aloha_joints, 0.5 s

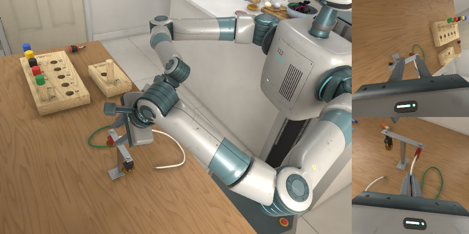R joints 81 31 -86 117 -137 70 64, 676 -15 78, 63 32 -71, 46 -89 0, 5. L joints 81 29 -58 81 -94 82 52, 759 82 192, 25 -52 -82, -2 -85 53, 40. Torso joints 645. Base. Camera 861 655 781, -33 -67 -66, -93 35 10
[1.414, 0.498, -1.011, 1.416, -1.634, 1.426, 0.904, 0.31, 1.408, 0.538, -1.500, 2.038, -2.399, 1.230, 1.119, 0.04, 0.645, 0.000, 0.000, 0.000]

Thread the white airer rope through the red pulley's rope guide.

[1.405, 0.325, -1.066, 1.128, -1.664, 1.395, 0.938, 0.31, 1.433, 0.484, -1.494, 1.886, -2.350, 1.165, 1.040, 0.00, 0.646, 0.000, 0.000, 0.000]
